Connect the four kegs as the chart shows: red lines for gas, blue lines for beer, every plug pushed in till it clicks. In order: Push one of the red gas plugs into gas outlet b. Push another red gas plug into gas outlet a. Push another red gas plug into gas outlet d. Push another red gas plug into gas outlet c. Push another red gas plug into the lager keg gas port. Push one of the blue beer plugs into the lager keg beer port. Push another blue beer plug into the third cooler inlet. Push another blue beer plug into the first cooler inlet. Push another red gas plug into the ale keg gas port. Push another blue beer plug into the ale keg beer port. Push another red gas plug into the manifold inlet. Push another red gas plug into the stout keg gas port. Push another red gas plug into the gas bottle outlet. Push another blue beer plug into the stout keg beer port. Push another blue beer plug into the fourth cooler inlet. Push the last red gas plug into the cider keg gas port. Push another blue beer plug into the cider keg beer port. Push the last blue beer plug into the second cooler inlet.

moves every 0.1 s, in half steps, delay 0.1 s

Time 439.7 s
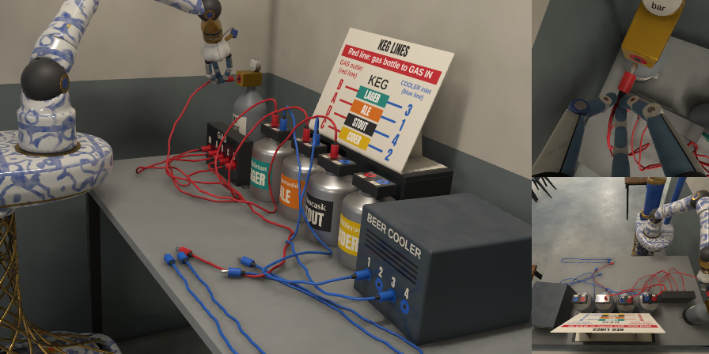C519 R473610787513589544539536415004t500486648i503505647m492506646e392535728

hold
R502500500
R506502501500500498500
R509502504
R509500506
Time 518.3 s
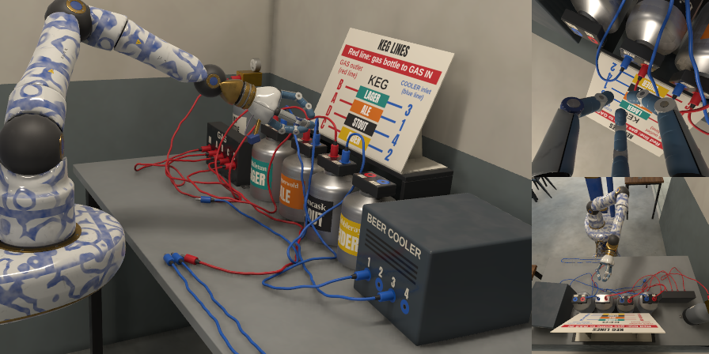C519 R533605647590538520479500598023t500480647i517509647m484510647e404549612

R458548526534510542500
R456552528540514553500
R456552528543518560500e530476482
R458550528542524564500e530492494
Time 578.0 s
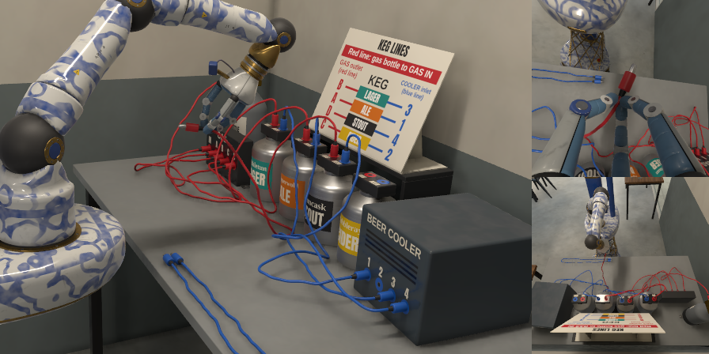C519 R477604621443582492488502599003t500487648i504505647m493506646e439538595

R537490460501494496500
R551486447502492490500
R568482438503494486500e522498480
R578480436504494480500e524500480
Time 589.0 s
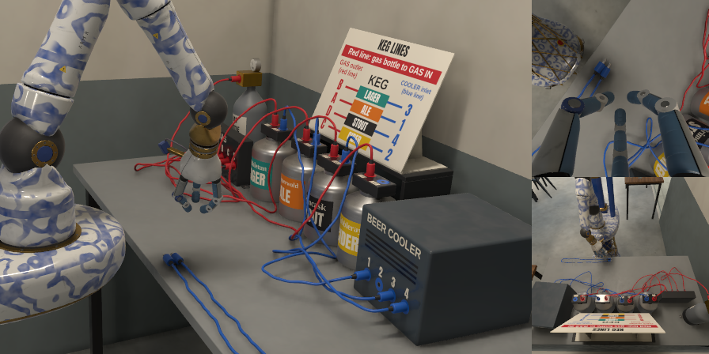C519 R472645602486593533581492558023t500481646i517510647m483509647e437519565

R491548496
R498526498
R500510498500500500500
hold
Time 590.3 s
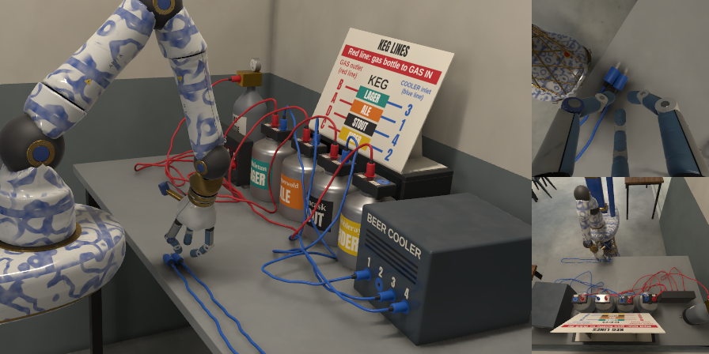C519 R469667600478592533583500555023t500481646i517510647m483509647e456534574

R502530498
R500522500
R500518500
R500514500
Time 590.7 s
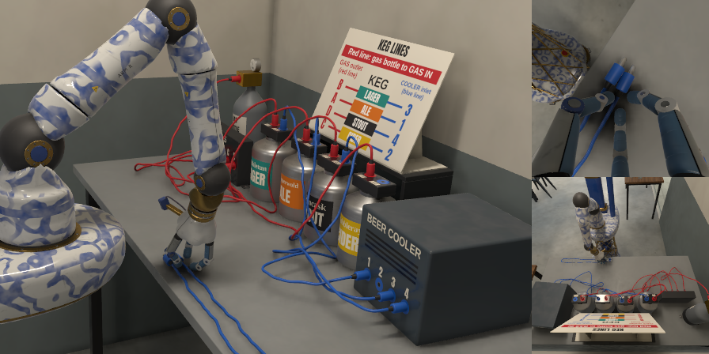C519 R469676600477591533583500556022t500481646i517510647m483509646e462540574

R498510500
R498508502t500499500m493502504
hold
Rm491502505
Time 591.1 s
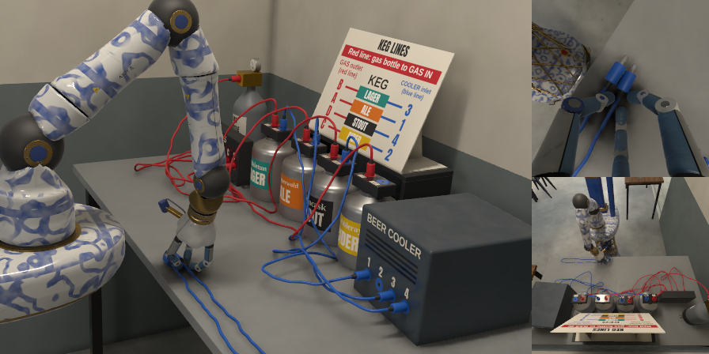C519 R469677599478592533583500556018t500482646i517510647m489508644e463540574

Rt500499501m489503505
Rt500501501i497498500m493501505
Rt500503501i495497500m497500504
Rt500504501m498499503
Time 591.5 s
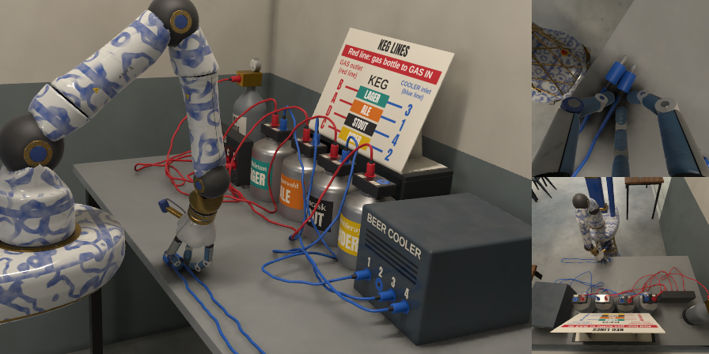C519 R469677599478592533583500556018t500482646i517510647m489508644e463540574

Rt500505500i495497500m499498502
Rt500505500i495497500m500498502
Rt500505500i495497500m500498502
Rt500505500i495497500m501498502
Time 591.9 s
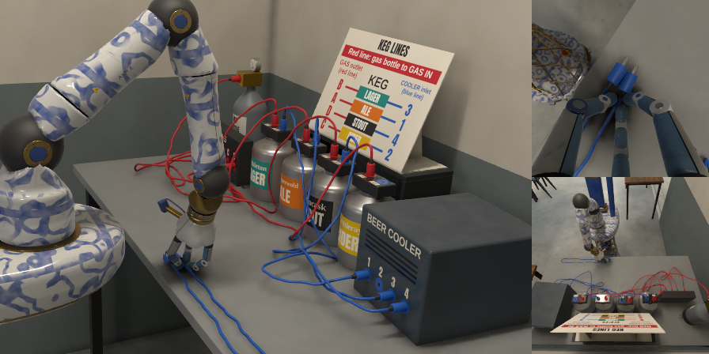C519 R468677599477591533583500556009t500486647i511507647m492506645e463540574

Rt500506499i494496499m501497501
Rt500507499i493495499m502497501
Rt500502499i493495498m498499500
Ri492494498
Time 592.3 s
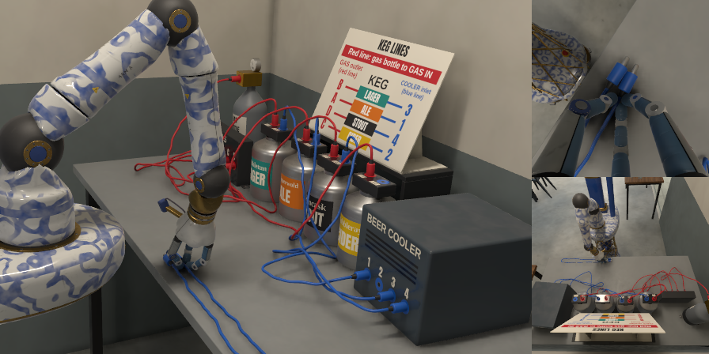C519 R468677599477591533583500556005t500487648i508506649m493506646e462540574

Rt500507497i492494495m504496498
Rt500511496i489492493m508494496
Rt500514495i486490490m511492494
Rt500513494
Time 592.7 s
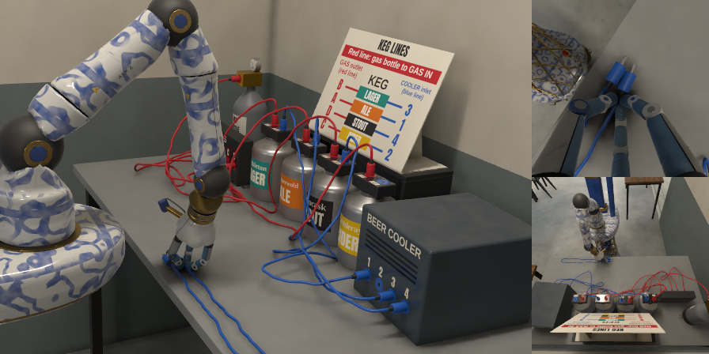C519 R468677599477591533583501556003t500487648i505505648m494505646e463540574

R503502505
R504490503i488490491
R502466500
R503444496t500510496i491492493m507494496
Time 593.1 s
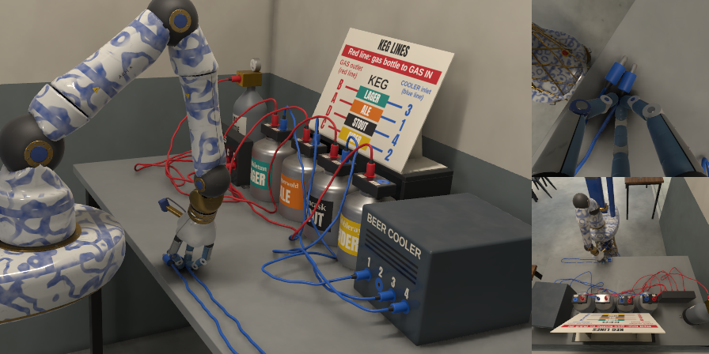C519 R469676600477592533583500556002t500487648i504505648m494505646e462540574

R504430493t500507497i494494495m505496497e449452492
R506430489t500509497i493493495m506495497
R506444491t500510496i492492494m507494496
R506464493t500511495i490491493m508494495
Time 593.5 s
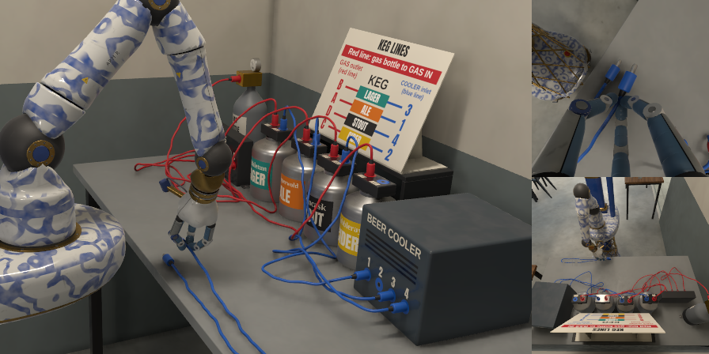C519 R470663598478592534583500556003t500487648i504506648m493505646e452530571

R503484496i489491492m509493494
R500494498t500509496i493493495m506495496
Rt500507496i494493495m505495497
hold
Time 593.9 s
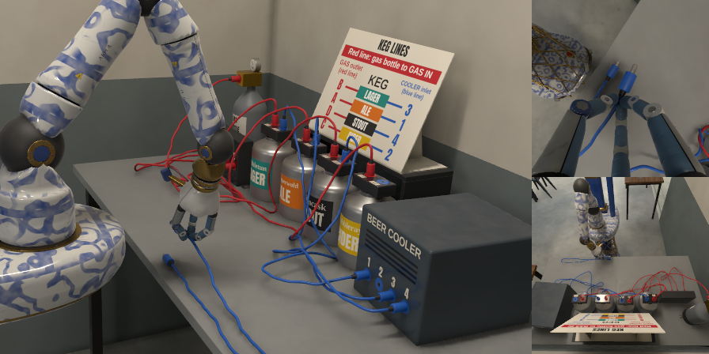C519 R470658597478592534583500556003t500487648i504506648m494506646e449527570

hold
Rt500508497i494494496
R502498500m505496497
R512490502502498502500
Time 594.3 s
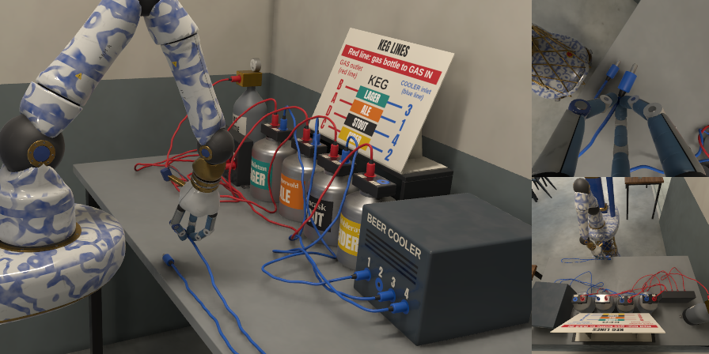C519 R470658597478592533583500556003t500487648i504505647m493505646e449527570

R524478503501494504500
R546460505503490505500
R564442507503486505500
R576430507503480505500t500508496i493493495
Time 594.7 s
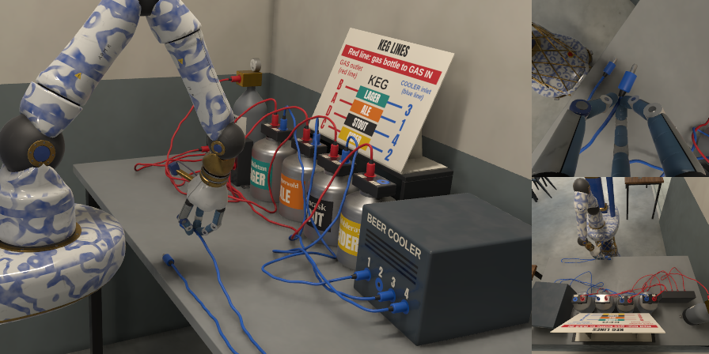C519 R474655598475591533581501558003t500487648i504506648m493506647e449527570

R582424508504476503500t500509496i492492495m507494496
R584422507504474499500t500510495i491492494m508494495
R585422503503472495500t500511495i490491493m509493495
R584422501498468489500t500512494i489491492m510493494
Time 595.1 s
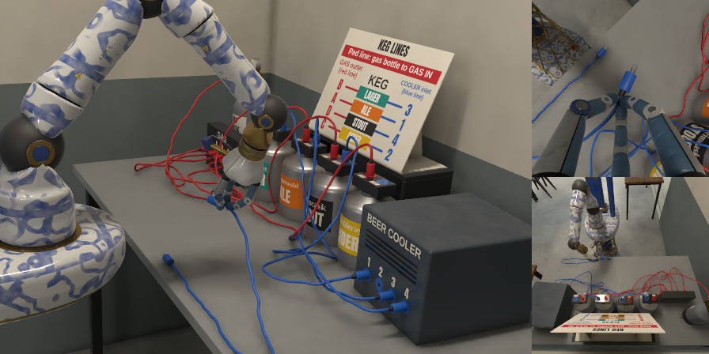C519 R492638599467589531570501571003t500487648i504505648m493505646e451528569

R584420501495464485500t500513494i488490491m511492493
R584420501491460482500e515520517
R584420501488460477500
R581424504487460475500
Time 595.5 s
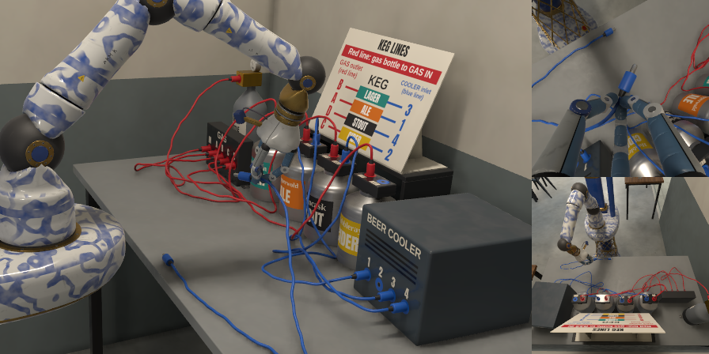C519 R509621599470593520550498587002t500487648i504505647m493505647e455531570

R583424504487462471500
R582424506490464467500
R580424506492466460500
R578422508496468450500
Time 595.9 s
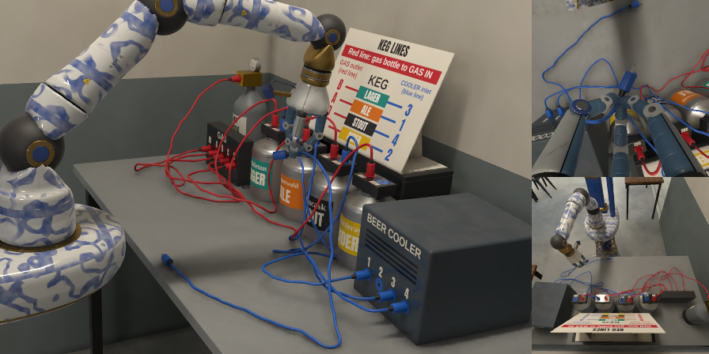C519 R527605599485599505524499597002t500487648i504505647m493505647e458536573

R578424510497468442500
R577432512499470436500
R578446516501472433500
R574470525504476431500
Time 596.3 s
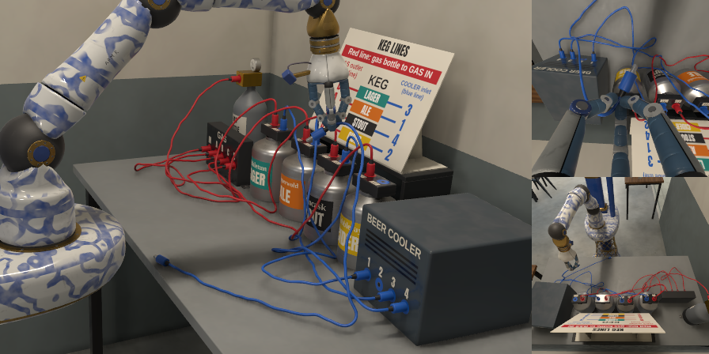C519 R543592600517599502503497600003t500487648i504505647m493505647e453531572

R571496533506480430500
R569522541508486430500
R567542542510490429500
R561562541514494431500
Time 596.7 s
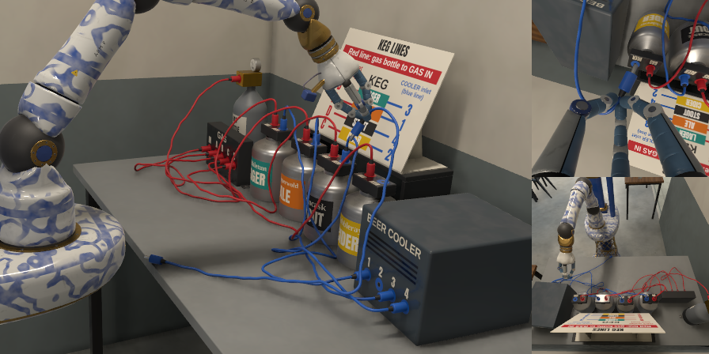C519 R561588607564576512484498599003t500487648i504505647m493505647e446526572

R550576535514496440500
R530576522508496461500
R513568509504498480500
R502552500
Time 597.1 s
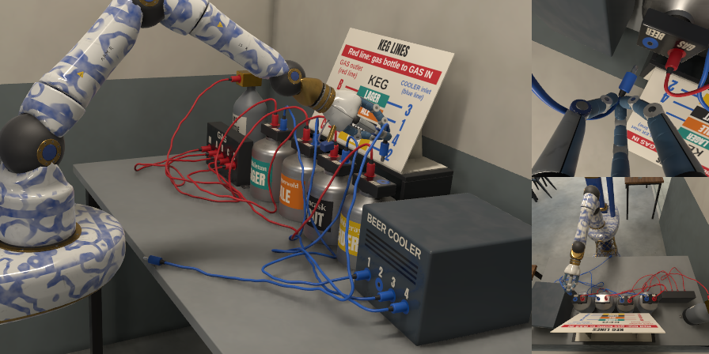C519 R573601614587545520479497598002t500487648i504505647m493504646e447535586

R500534500t500511494i490491493m509494494e510516510
Rt500509496i493493495m506496496
Rt500508496i494494496m505497497
R500500500
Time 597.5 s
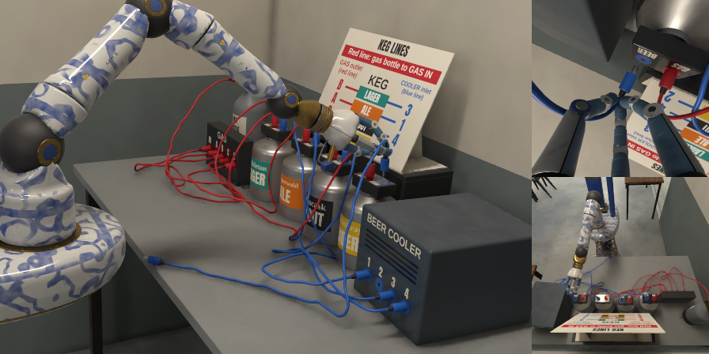C519 R573609614588542520479497598003t500487648i504505647m493504646e449539589

hold
hold
hold
R501500504493500505500
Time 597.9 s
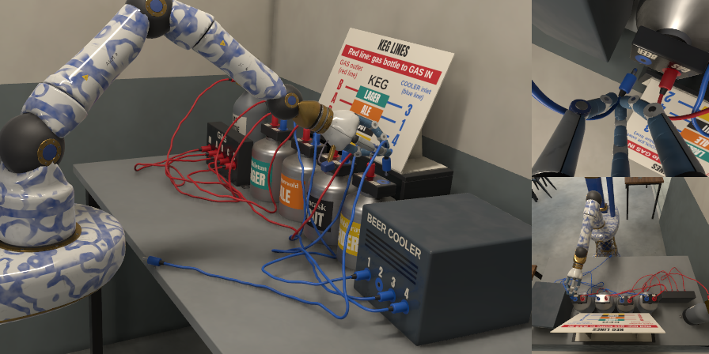C519 R573609615588542520479497598003t500487648i504505647m493505646e450540589

R502500509487500512500
R505500515482500519500
R505502515479500522500
R504504511482500517500t500509496i493493495m506496497
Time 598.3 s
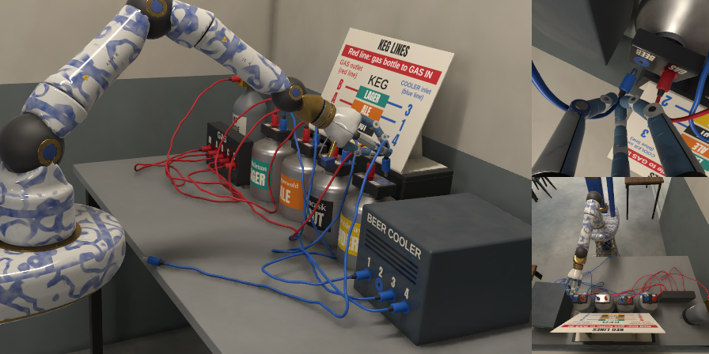C519 R574610616585550517479503598003t500487648i504505647m493505646e450540589

R503506507490500510500
Ri494494496m505496497
hold
hold
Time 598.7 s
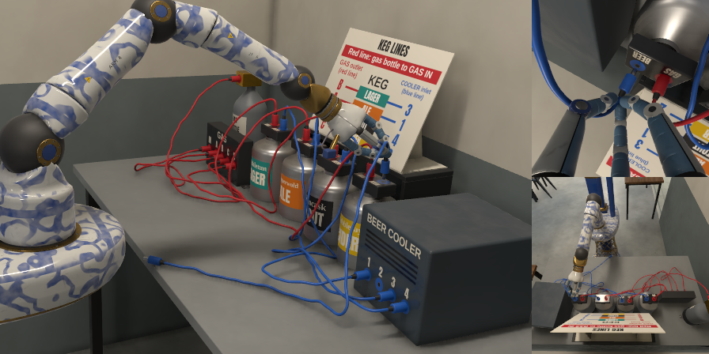C519 R574611618580558512479509597003t500487648i504505647m493505646e452542590

hold
hold
hold
R500502500499500504500
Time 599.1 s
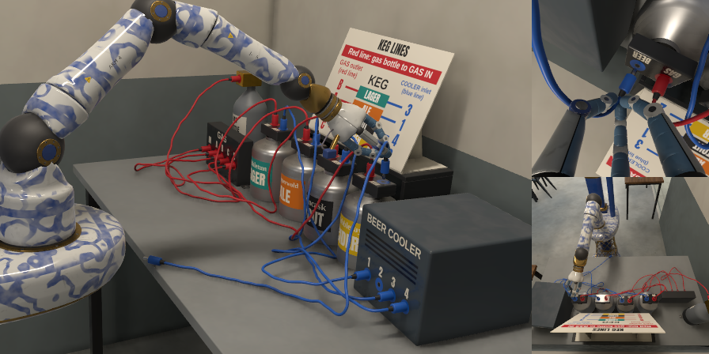C519 R574611618580558512479509597003t500487648i505505647m493505646e452542590

R500504500499500506500
R500508498
R500510500
R500510500
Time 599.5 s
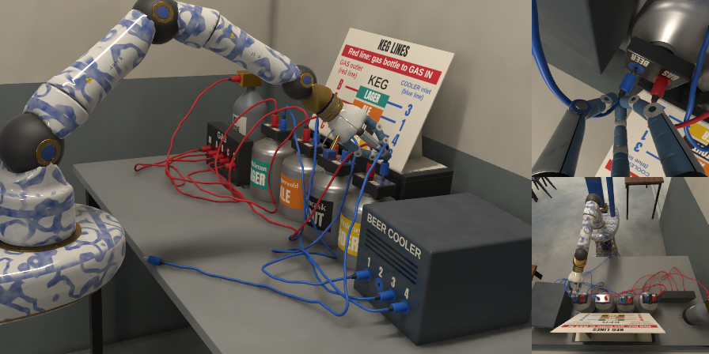C519 R574612618579561512479509597003t500487648i505505647m493505646e453542589

R500508500
R500506498
hold
R500502500
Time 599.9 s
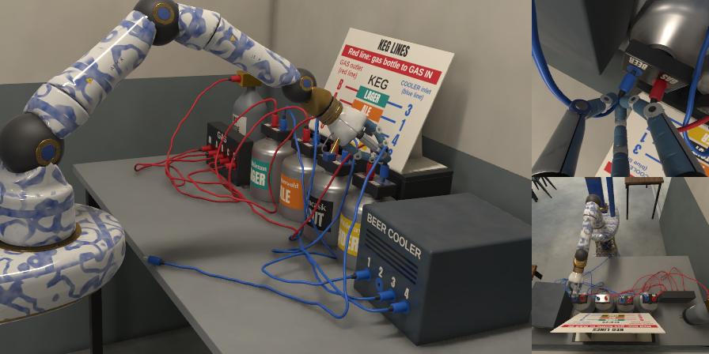C519 R574614618579560512479509597003t500487648i505505647m493504646e453543589

hold
R500502500
R500504500
R500508498i493493495m506496497
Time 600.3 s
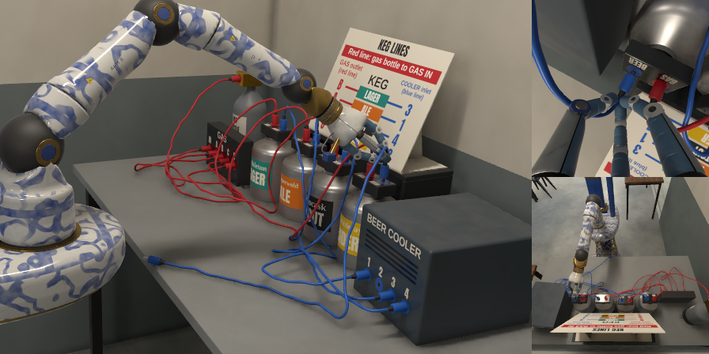C519 R574614618579560512479509597003t500487648i505505647m493504646e453543589

R500510498t500510496i492493495m507496497
R500512498t500511495i491492494m508495496
R500512498i490491493m509494495
R500512498t500512494i489491492m510494494
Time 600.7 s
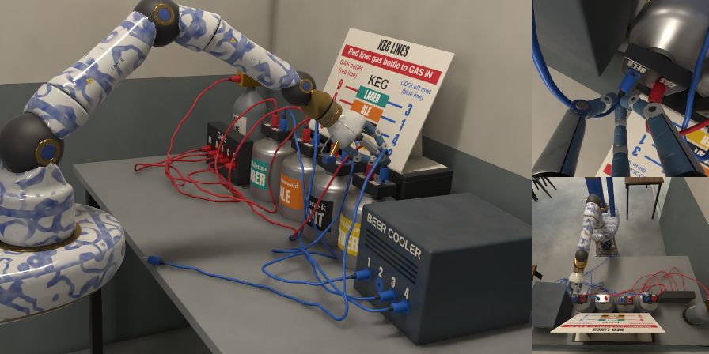C519 R574615617579560512479509597003t500487648i505505648m493504646e453543590

R500512498t500513493i488490491m511493493
R500514500t500513494
R502516500i488490492
R502516500
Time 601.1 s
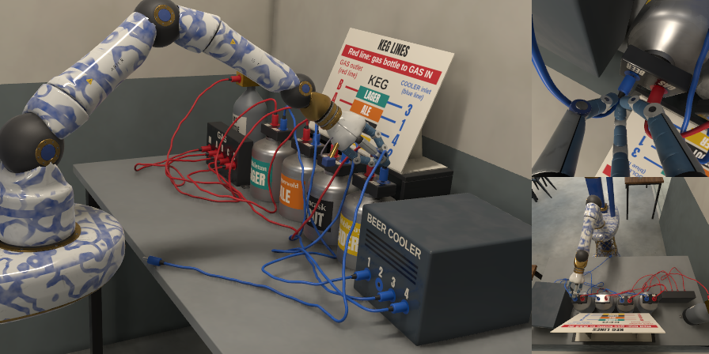C519 R574616617579560512478509597002t500487648i504505647m494504646e453544590

R502518498
R500520498t500509496i493492495m507496497
R500522500
R502522500
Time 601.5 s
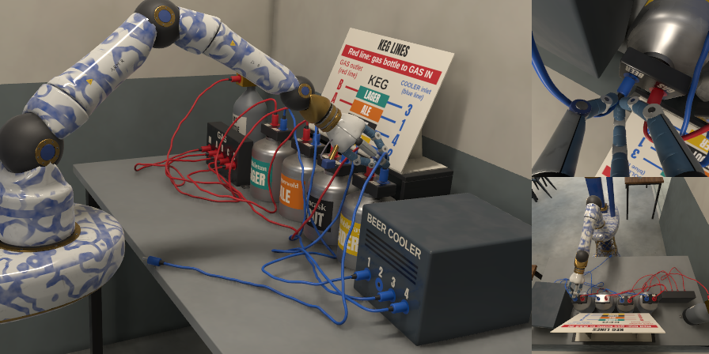C519 R574617617579560512478509597002t500487648i502505647m491502646e454544590

R502522500
R502520498
R502522498
R502522500
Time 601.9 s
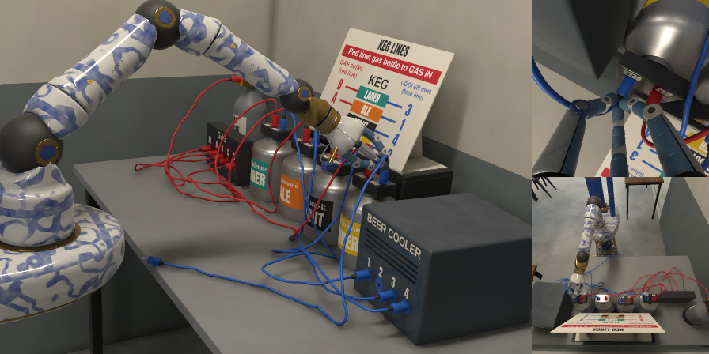C519 R574619617580559512478509597003t500487648i501506646m490501647e454545591

R504522501
hold
R504518499
hold
hold
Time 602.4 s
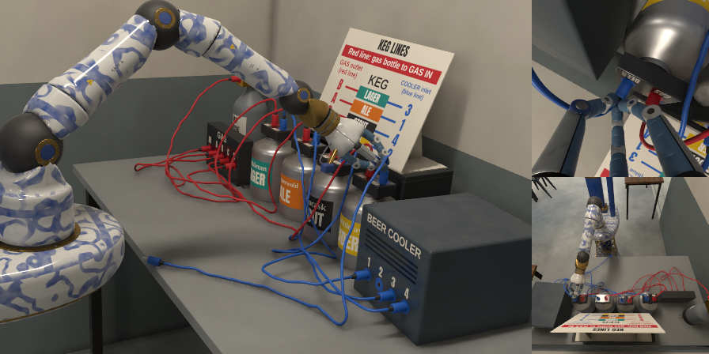C519 R574619617580559512478509597003t500488648i499505645m489501647e454546591

R504510499
R504504499
R504498499
R504492501
hold
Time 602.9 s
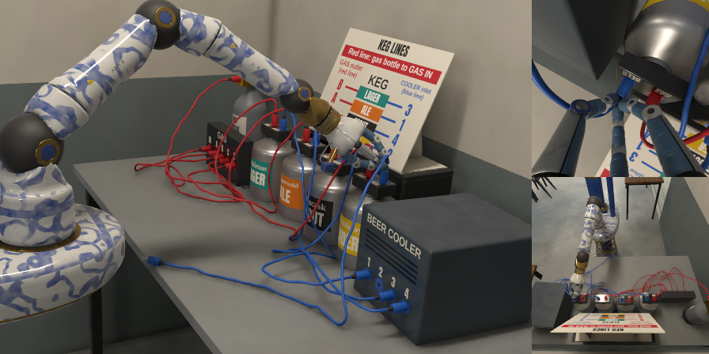C519 R574619617579560512478510597003t500488648i499505645m489502647e454545591

hold
Rm511498495
R502498498
Ri496494496
Rt500505497i500496498m507500496
Rt500498498i509501500m499504498
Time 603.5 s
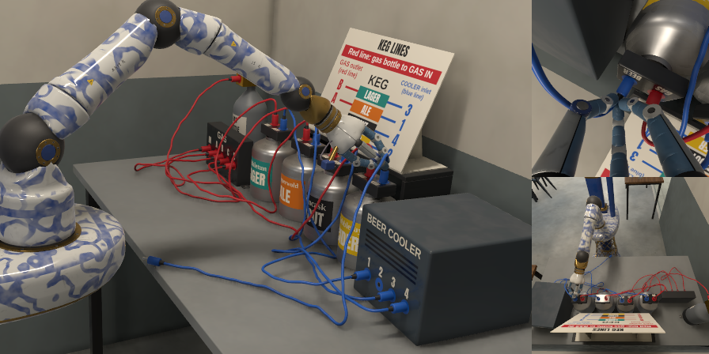C519 R574618617579561512478510597003t500488647i501505646m490502647e454545590

Rt500493499i514504501m495507499
Rt500492500i514504501m494506500
Ri512504501m494504501
Rt500498500i511503501
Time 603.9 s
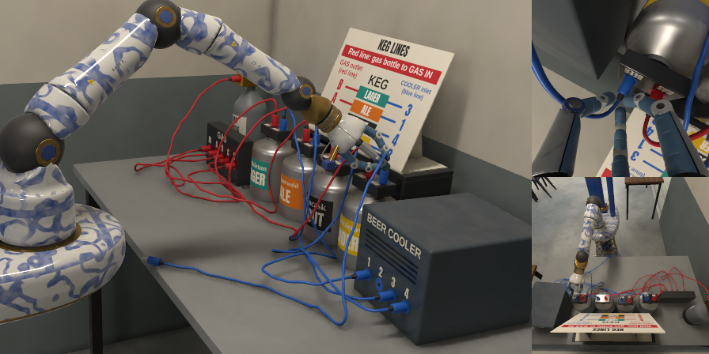C519 R574618617579560512479509597017t500482647i511508645m485509646e454545590

Ri510502502m499500500
R500500500i504501502
R490488498i499500501
R478476498i497499500
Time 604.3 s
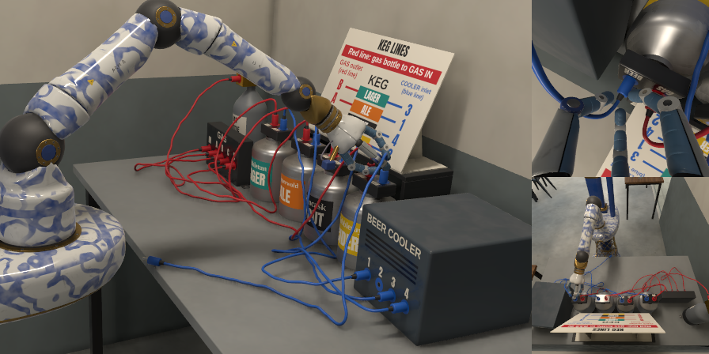C519 R574618617579561512479509597025t500481646i520511647m483509647e454545590

R456454493i497499499
R436436491500500502500
R415432487503502507500
R401446484505504515500i499500500
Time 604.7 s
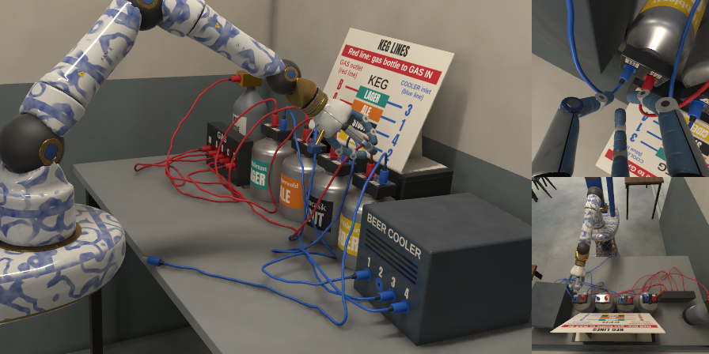C519 R564607616578561512478509597023t500481646i517510646m483509647e445536588

R391478484507504524500
R385510483508506532500
R383530483511508539500e456462454
R383534483512510543500e467468452
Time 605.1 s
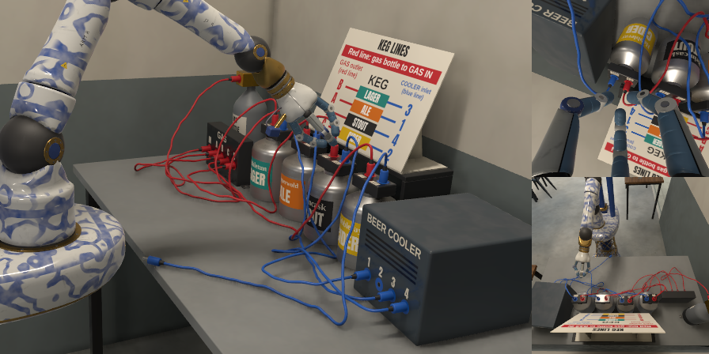C519 R543604613570571513481501598022t500481646i517510646m483509647e431523579

R383532485511512547500
R383528483510514551500
R383528483507514555500
R385532483507516555500
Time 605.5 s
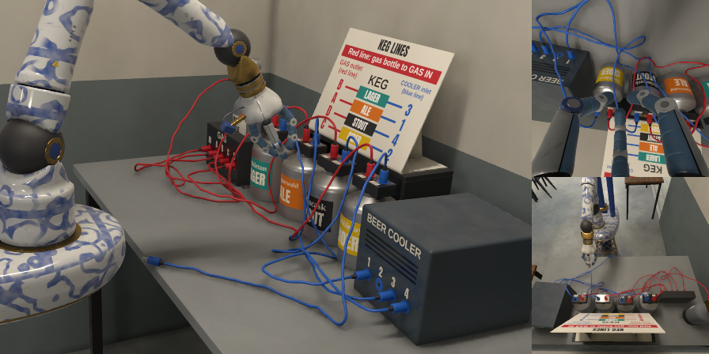C519 R518611609546588515491488599022t500481646i516510646m483509647e425517569

R385536483505516554500
R387540483503516556500
R389546484499518555500
R395556485498518553500
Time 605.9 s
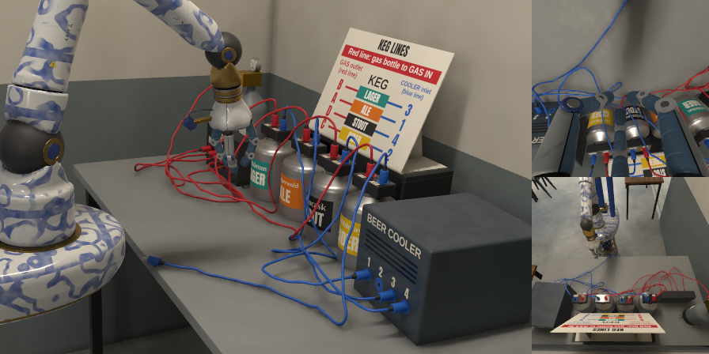C519 R490620605508598515511484598022t500481646i516510646m483509647e423515564

R401568486496516548500
R411580488497514544500e532524545
R423592488496512540500
R433600490495510536500
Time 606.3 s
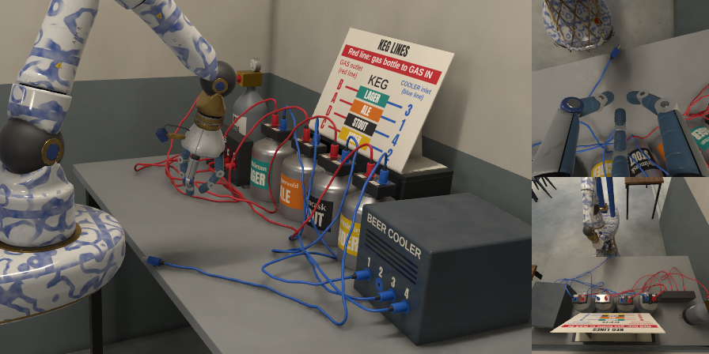C519 R472632602481597514525491596022t500481646i516510646m483509647e427517569

R451594492497508526500
R469580494499506516500
R484558497498502508500
R495536497
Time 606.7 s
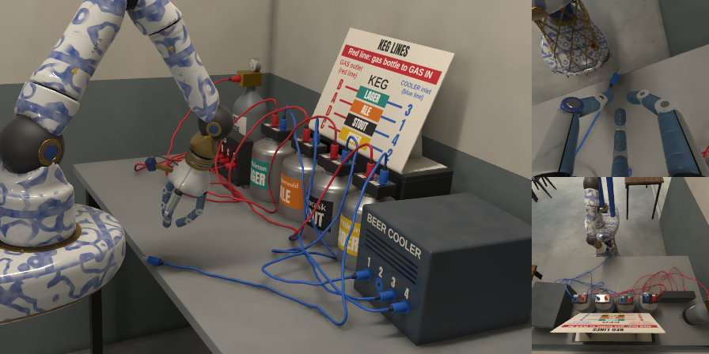C519 R460653601463592513532500595022t500481646i516510646m483509647e438526580

R498516500
hold
hold
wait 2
R500512498500502500500
